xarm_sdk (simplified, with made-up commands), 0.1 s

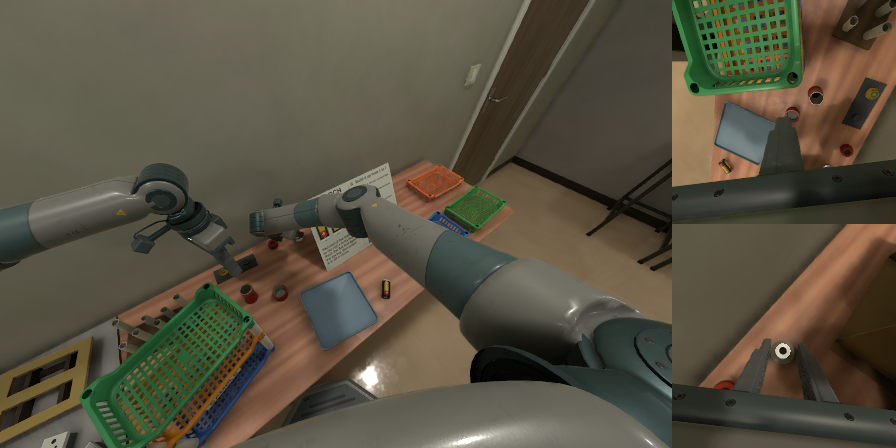R 747 -4 47, 45 -36 -82, -62 -78 0, 39. L 474 158 270, -9 -14 -99, 71 69 -16, 0. Base. Camera 133 -18 776, 64 -17 -75, -25 -97 0
right.set_servo_cartesian([746.5, -4.3, 46.5, 179.8, -35.1, -38.5])
right.set_gripper_position(260)
left.set_servo_cartesian([474.5, 158.3, 269.9, -170.6, 2.1, 134.5])
left.set_gripper_position(0)
base.move(0.0, 0.0, 0.0)

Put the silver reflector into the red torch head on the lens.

right.set_servo_cartesian([752.6, -8.6, 33.2, 179.8, -35.1, -38.0])
left.set_servo_cartesian([474.4, 158.3, 269.9, -170.6, 2.1, 134.4])
base.move(0.1, 0.1, 0.0)
